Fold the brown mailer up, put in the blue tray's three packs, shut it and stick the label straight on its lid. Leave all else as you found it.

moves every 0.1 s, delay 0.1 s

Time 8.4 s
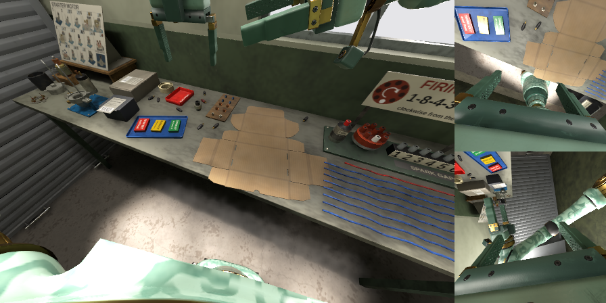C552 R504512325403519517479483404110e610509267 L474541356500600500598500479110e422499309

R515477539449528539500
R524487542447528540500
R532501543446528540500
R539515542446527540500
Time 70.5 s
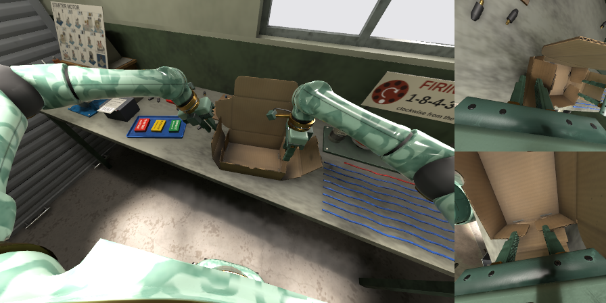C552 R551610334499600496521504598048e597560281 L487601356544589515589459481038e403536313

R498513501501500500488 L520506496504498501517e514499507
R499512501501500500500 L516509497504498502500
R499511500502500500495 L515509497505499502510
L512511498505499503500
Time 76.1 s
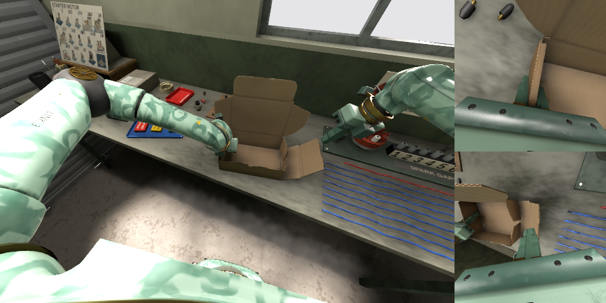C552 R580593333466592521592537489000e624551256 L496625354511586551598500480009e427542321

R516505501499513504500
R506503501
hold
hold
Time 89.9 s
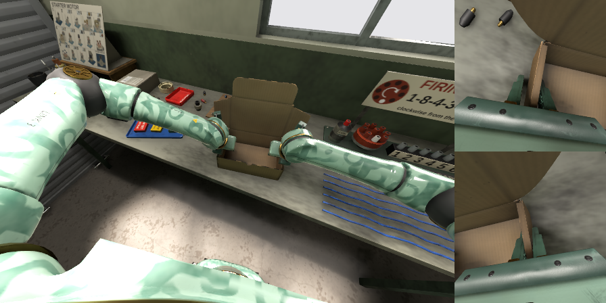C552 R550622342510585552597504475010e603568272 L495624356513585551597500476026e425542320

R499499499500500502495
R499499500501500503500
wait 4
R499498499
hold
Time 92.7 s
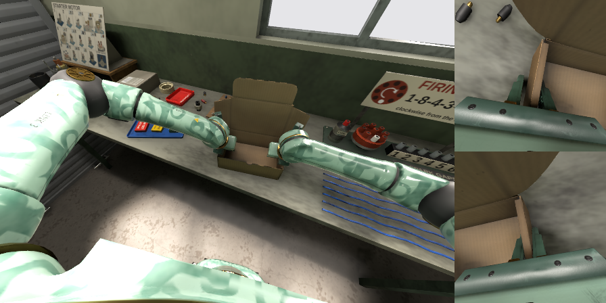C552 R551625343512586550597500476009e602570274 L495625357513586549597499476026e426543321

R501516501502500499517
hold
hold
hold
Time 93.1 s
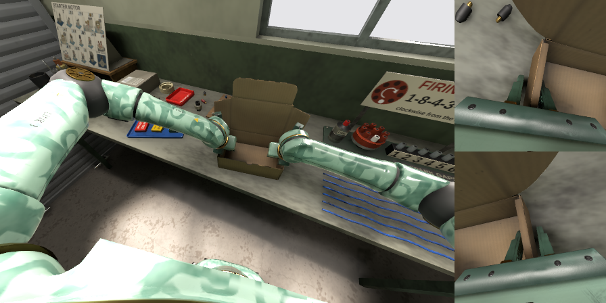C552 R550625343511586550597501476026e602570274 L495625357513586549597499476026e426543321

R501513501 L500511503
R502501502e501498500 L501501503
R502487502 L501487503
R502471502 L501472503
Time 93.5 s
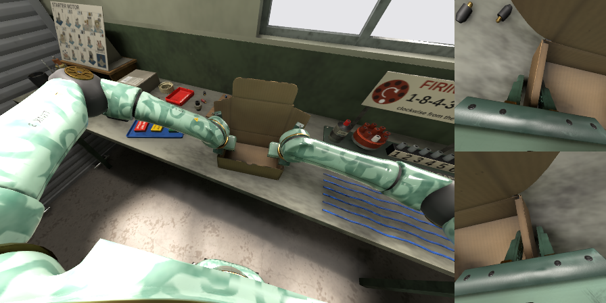C552 R550621342512586550597500476026e602568273 L495621356513586550597499476026e425541319

R501461500 L500461501e496474499
R500458499 L499457499
R501459500500498500500 L496459499501500500509
R505469502501488501500 L478470496
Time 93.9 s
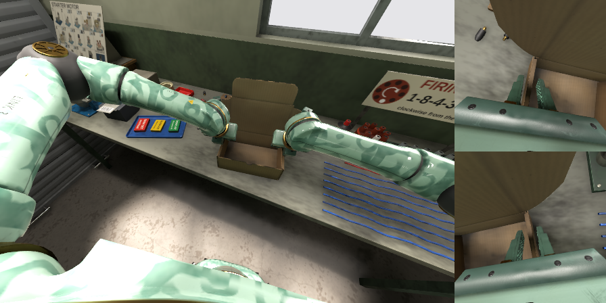C552 R551605342512585552597500477026e605560275 L495606356513585551597500476031e422530319

R509481501502477503500 L459482493500500500511
R511487501503471504500 L447490497499498500500
R512488501504470504500 L444495505498497501506e452495478
R513488501504470503500 L441498516497496501500
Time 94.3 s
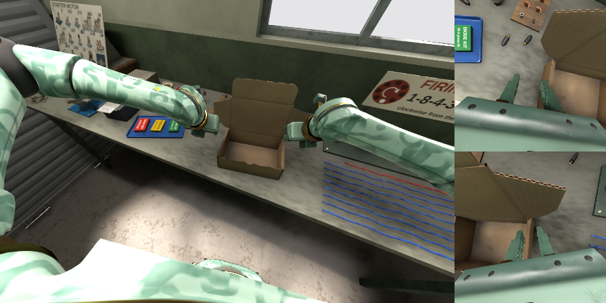C552 R555598343487583555599505515026e616558265 L475600355512585551598499478048e403526311

R513488500504470503500 L440500523496495501505
R512488499504471504500 L439502525496494501500
R512487499504470504500 L439501526496494500505
R513487498503470503500 L439501527496494500500
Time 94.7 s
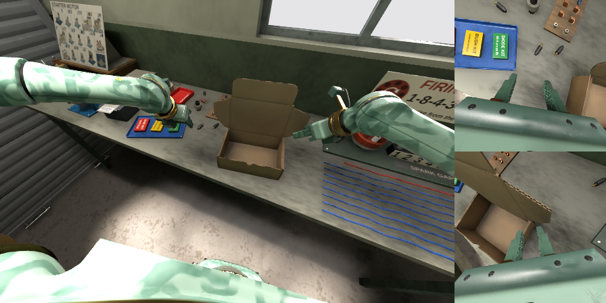C552 R560593343460578548582508556026e622556256 L449600366508588546599499486058e388529301

R513487498503470503500 L440501527496494501505e485501486
R512488497504470503500 L440501526496494501500
R512488497504470503497 L440500526497494501505
R513488498503471503500 L439501526497493501500
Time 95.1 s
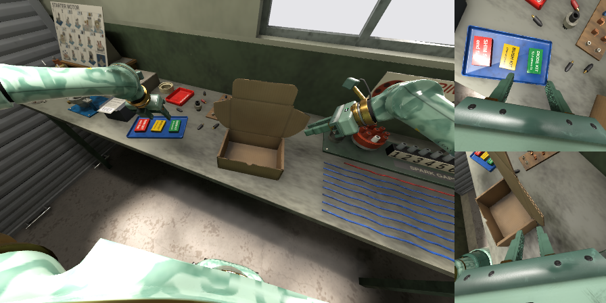C552 R566588342439574529551507586023e621556258 L423601377503591541600499495068e382531297

R513486502503473503500 L439500527496493501505
R512487516502482502500 L440500527496494501500
R511488528501491501500 L444501524497495501500
R506492522 L464501515
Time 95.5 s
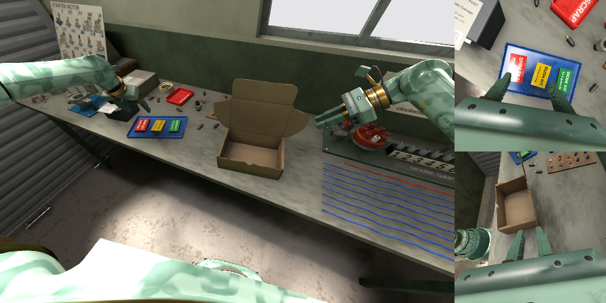C552 R572582348430570513524506597023e613553270 L397601388500593536600499504073e384534299

R502497509 L488500505500499501500
hold
L502498499
hold
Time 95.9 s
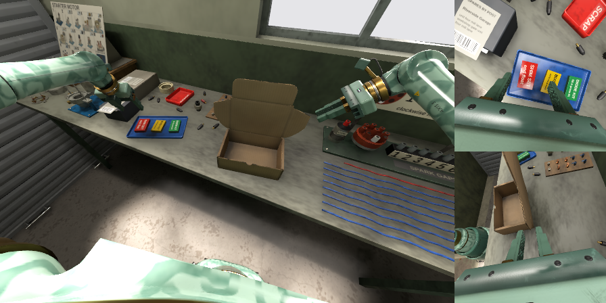C552 R573581351430571513524506597023e611552272 L394601389499593536600500505073e385534300

R499500500500500500500
R500500499 L500500500
L500500500
hold
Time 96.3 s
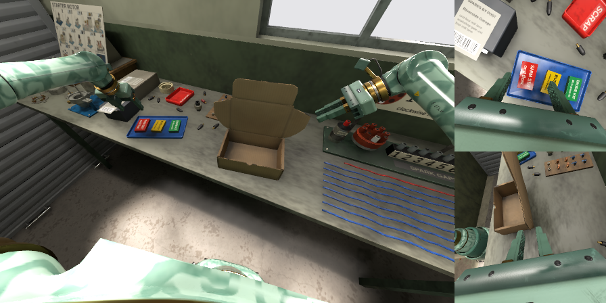C552 R573582351430571513524506597023e611552272 L394602389498593536600500505073e385534300

hold
hold
L499517499
L499534499500499500496e505510505
L498542500
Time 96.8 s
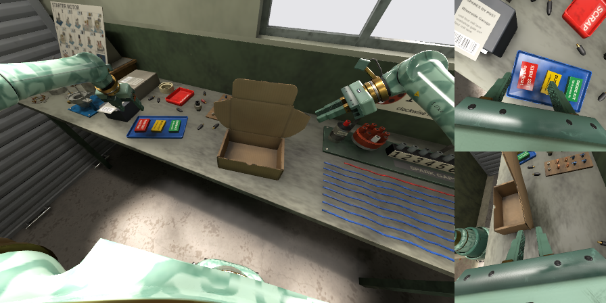C552 R573582351430571513524506597023e611552272 L394607389498593536600500505072e386537301

L499539500500500500500
L499533499
L500526499500500500497
L500518499
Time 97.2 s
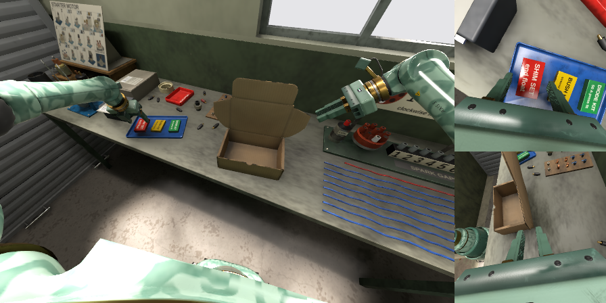C552 R573581350430571513524506597023e611552272 L393622389498593535600500505066e390543303

L500511499500500500497
L500505500
L500501500500500500497
hold
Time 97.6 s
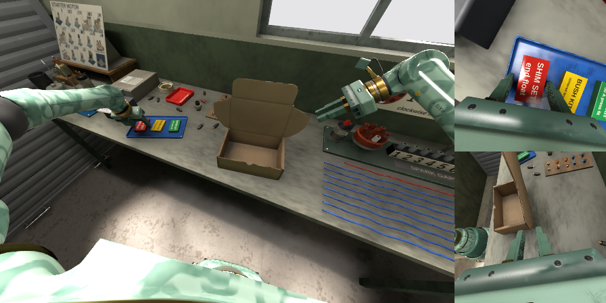C552 R573581350430571513524506597023e611552272 L393626389498594535600500505060e391545304

L500500499500500500497
hold
L500500499500500500497
hold
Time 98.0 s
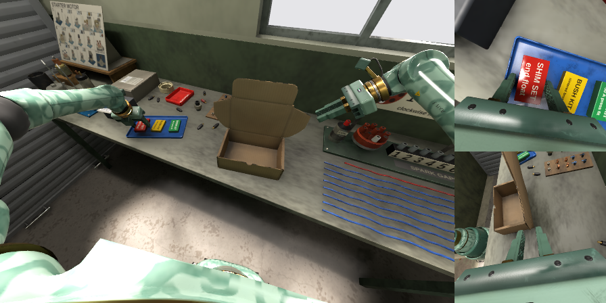C552 R573581350430571513524506597023e611552272 L393626389498594535600500505054e390545304

L500500499500500500497
hold
L500500500500500500497
hold
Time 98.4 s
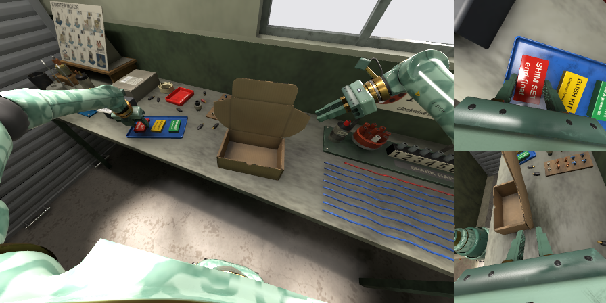C552 R573581350430571513524506597023e611552272 L393626389498594535600500505049e390545304

L500499500500500500497
L500482500
L500459500500500500497
L502446499e489472491
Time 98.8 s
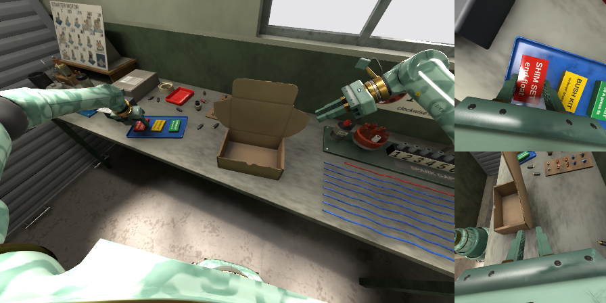C552 R573581350430571513524506597023e611552271 L393621389498594535600500505049e388541302

L505449496
L519461491500502500500
L535477485500503500500
L549489479500504499500
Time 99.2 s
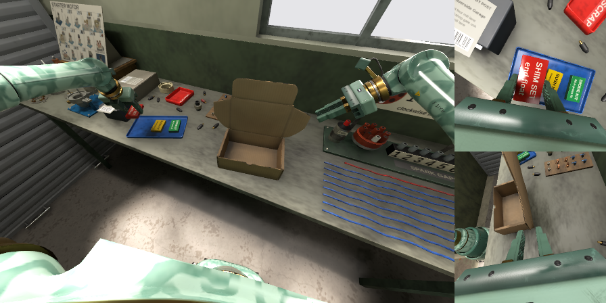C552 R573581350430571513524506597023e611552272 L399603387499593536600500503049e384532298

L557496475500504500500
L561499474500505500500e506490505
L562500474499505500500
L562500473499505499500
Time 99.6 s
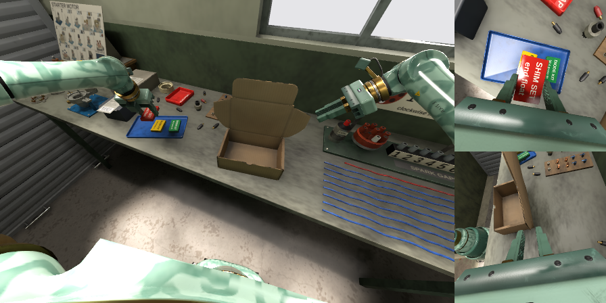C552 R573581350430571513524506597023e611552272 L427601376501593536600501496049e386528299

L562500473499505499500
L561499473500505500500
L561499474500505500500e527488518
L561499474500505499500
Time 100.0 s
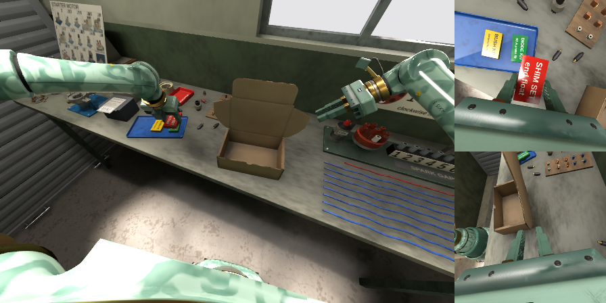C552 R573581350430571513524506597023e611552272 L450601366503593536600501490049e395525306

L561500474499504499500
L561500476499504500500
L562499479500504500500
L563499480500503500500
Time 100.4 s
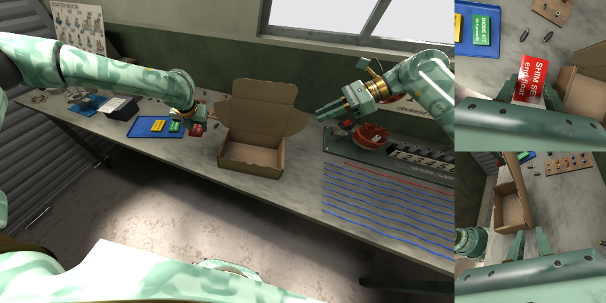C552 R573581350430571513524506597023e611552272 L476601356505593535599500484049e413522315

L563500481500503500500
L563499481500503499500e556496509
L563499481500503499500e557498505
L563499481500503499500e556501501
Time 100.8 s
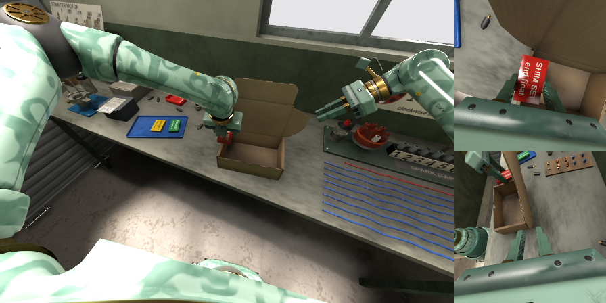C552 R573581350430571513524506597023e611552272 L503601348507593535598500480049e437520319

L561500482500503500500e556505497
L551508485500503500500e548509495
L537521488
L520536494500501499500
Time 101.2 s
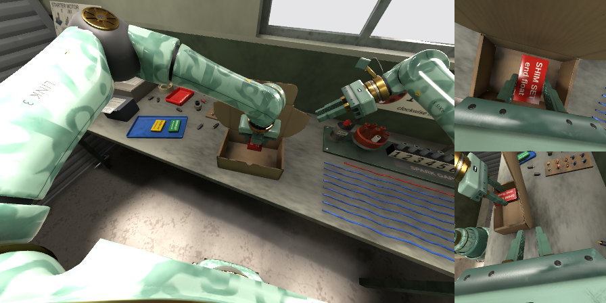C552 R572581350430571513524506597023e611552272 L527604341508594535597501476049e458525318

L507546498
L499543500
L498533501
L498521501
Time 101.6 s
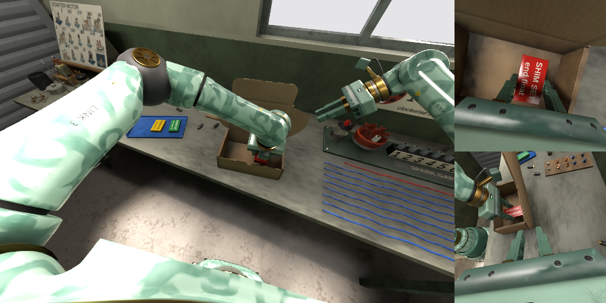C552 R573581350430571513524506597023e611552272 L531621340508594534597500476049e463537317

L499513500500500500513
L499506499
L499502500
hold
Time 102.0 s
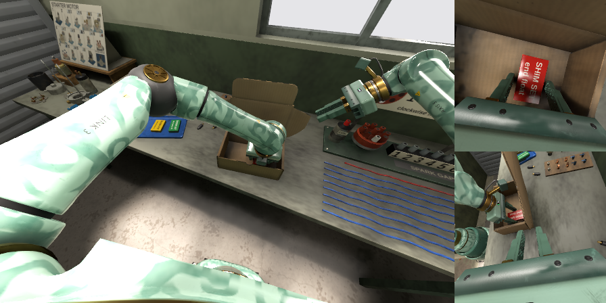C552 R573581350430571513524506597023e611552272 L531626340508594534597500476062e463540317

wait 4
L500499499
hold
hold
L499476500
L499453500
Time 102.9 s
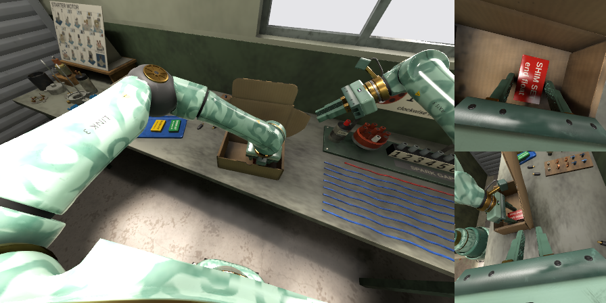C552 R572581350430571513524506597023e611552272 L531623340508594534597500476062e462537317

L496445500
L491451501
L476465506e474471501
L459480512499499500503
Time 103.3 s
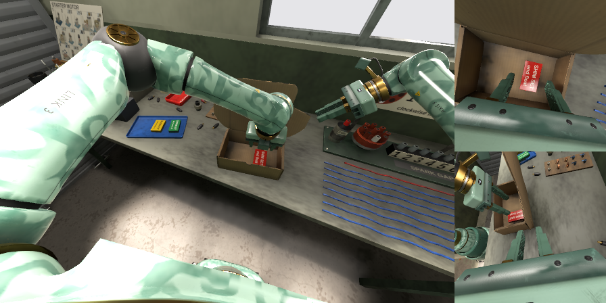C552 R573581350430570513524506597023e611552272 L526603342509593534597500476062e454523318

L445491516499498500500
L437497517498498500500
L435499518498498501500
L435500518499498501500
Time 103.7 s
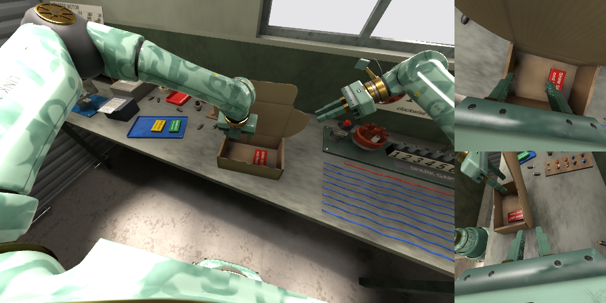C552 R573582351430571513524506597023e611552272 L501601349508594533598499478065e431521319

L436500518499498501500
L435500519498498501503
L436500521498498501500
L438500524499497501500
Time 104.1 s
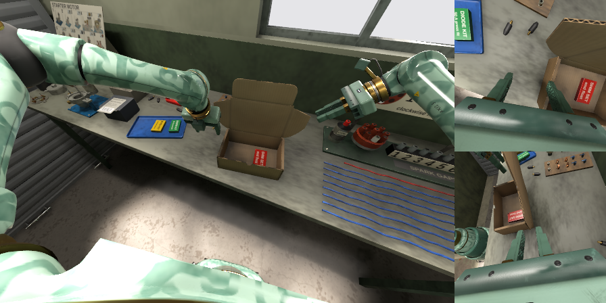C552 R573582351430571513524506597023e611552272 L473601357507595531598499481068e408524313

L440500528498497501500
L441500530498497501500
L441500531498497501500e479507488
L441500532498497500503e485506491
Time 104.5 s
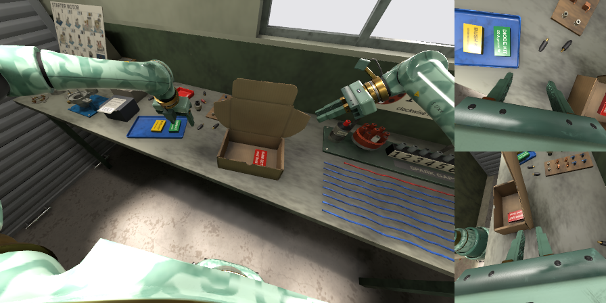C552 R573581350430571513524506597023e611552272 L447601369505596528599500485068e395527307

L441499533498497500500e490507494
L442498532499497501500e495507497
L441500531499497501500
L446500530499497501500
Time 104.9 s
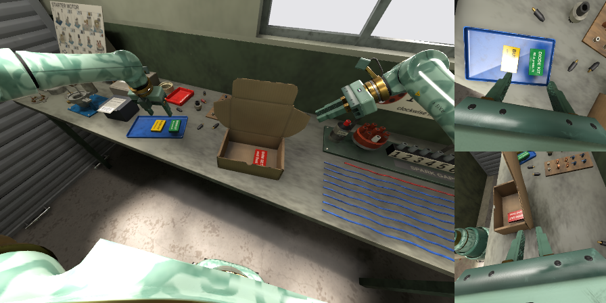C552 R573581350430571513524506597023e611552272 L422601383504597525599499489071e392531305

L467500519499498501500
L489499507
hold
hold
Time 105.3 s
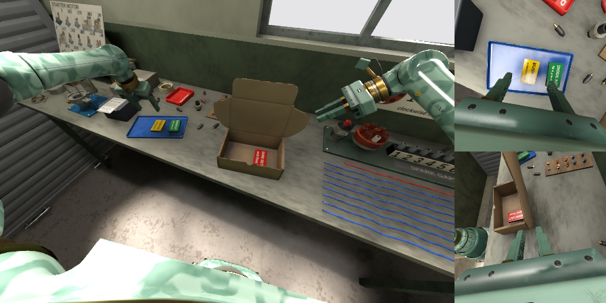C552 R573581350430571513524506597023e611552272 L413601388503597524600499491071e394533306

hold
hold
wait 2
L501500500
hold
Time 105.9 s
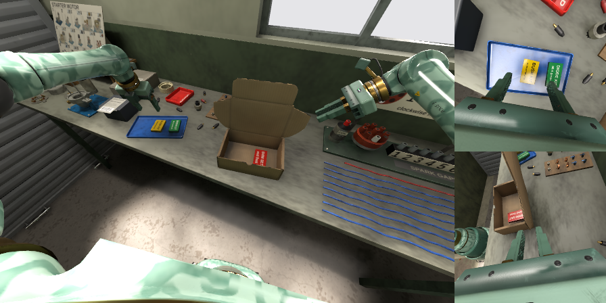C552 R573581350430571513524506597023e611552272 L413601388502597524600500491071e394533307

hold
L500499499
L500508499
L500525499
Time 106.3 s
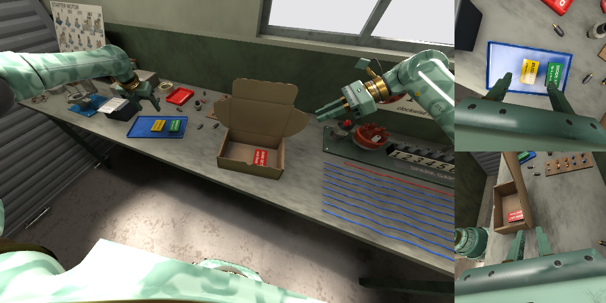C552 R573581350430571513524506597023e611552272 L413603388502597524600500491071e394533307

L500537500500499500496
L501541500
L500537500
L500530499e507513504
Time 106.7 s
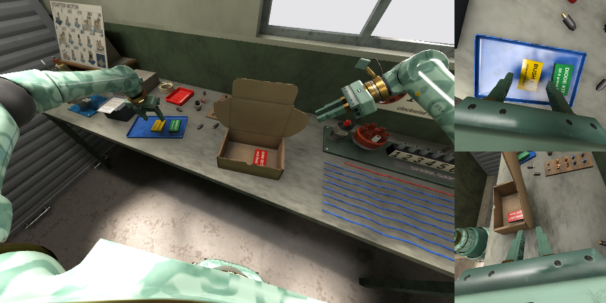C552 R573581350430571513524506597023e611552272 L414619388502597524600500492067e397542309

L500521499500500500497e506508503
L500514499
L500508499500500500497
hold
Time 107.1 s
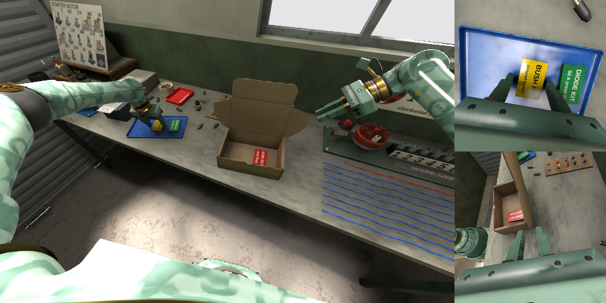C552 R573581350430571513524506597023e611552272 L414626388502597523600500492061e399544310

L500500500501500500497
hold
L500499499500500500497
hold
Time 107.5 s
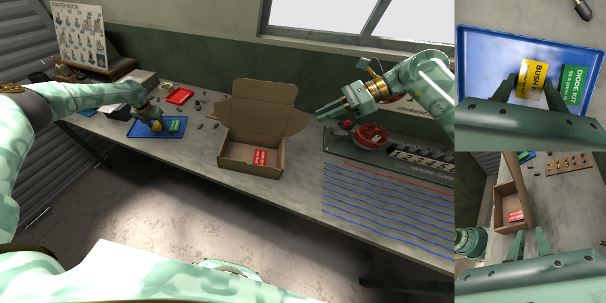C552 R573581350430571513524506597023e611552272 L414626388502597524600500492055e399544310

L500499500500500500497
hold
L500500499500500500497
hold
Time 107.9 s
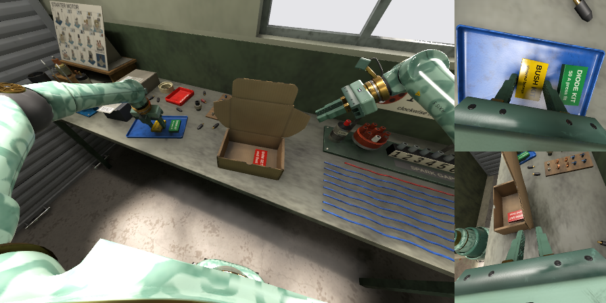C552 R573581350430571513524506597023e611552272 L414626388502597524600500492049e399544310

L499499499500500500497
L500499500
L500499500500500500497
hold
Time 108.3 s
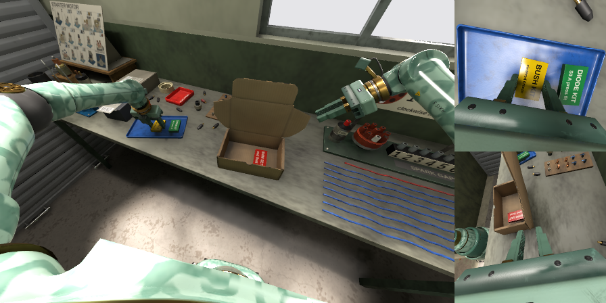C552 R573581350430571513524506597023e611552272 L414626388502597524600500492047e399544310

L500491499500500500497
L500471500
L500454500
L502448498
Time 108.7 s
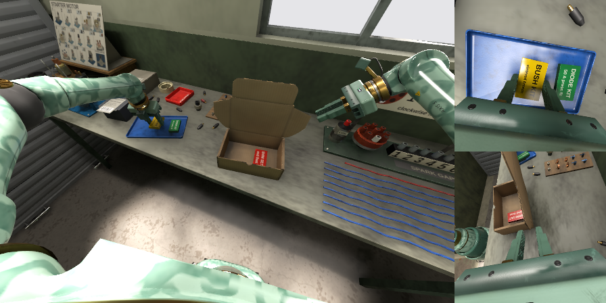C552 R573581350430571513524506597023e611552272 L414616388502597524600500492047e396539308

L509455494500501500500e492475494
L522468487
L536481479500502500500
L547492472500503500500
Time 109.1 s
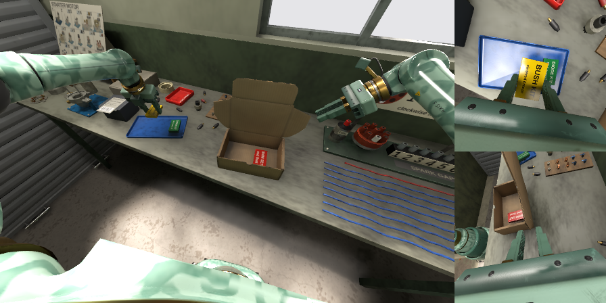C552 R573581350430571513524506597023e611552272 L423601383502597524600500490047e393530305

L554498469499504500500
L556500468499504500500
L556499468499503500500e514490508
L556499468500503500500e519487510
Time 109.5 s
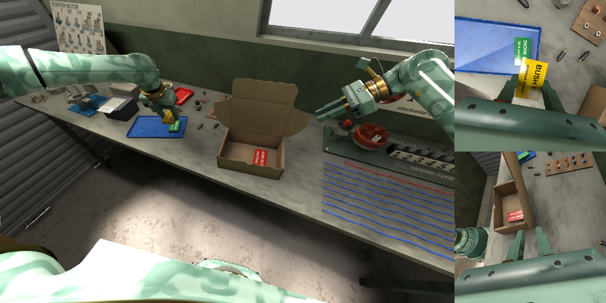C552 R573581350430571513524506597023e611552272 L446601370503597524599500486047e396527307

L556500468500503499500e523489512
L555500469499503499500
L556500471499503500500
L558499476500503500500
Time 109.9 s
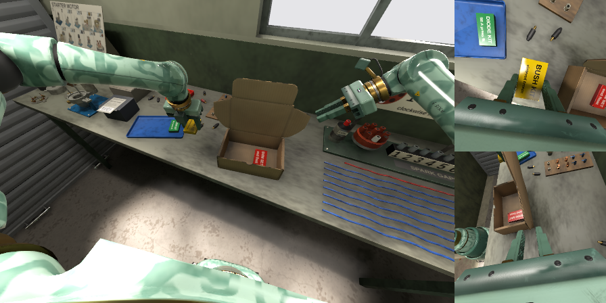C552 R573581350430571513524506597023e611552272 L470601358504597524598500481047e408523313

L560499479500503500500
L560499481499503499500
L560500482
L560500482500502500500
